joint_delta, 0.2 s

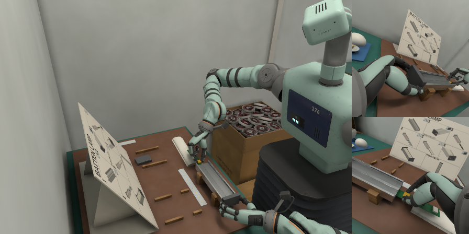R joints 36 72 -47 137 47 -61 105, 417 -156 873, 3 46 -89, 100 2 5, 4, tips 13 27 104, 13 49 106, 5 38 53. L joints 1 29 -18 124 70 -36 54, 403 74 876, 6 -97 -25, -100 -5 -2, 54, tips 13 -6 105, 17 -72 105, 4 -73 105. Torso joints 217. Base. Camera 768 602 1532, -28 -82 -49, -95 32 0

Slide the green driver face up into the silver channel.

R508481495503500475511496t501507498i501492498m500500500 L500501499499501501499485t500468494i500521498m500512498 B500500500
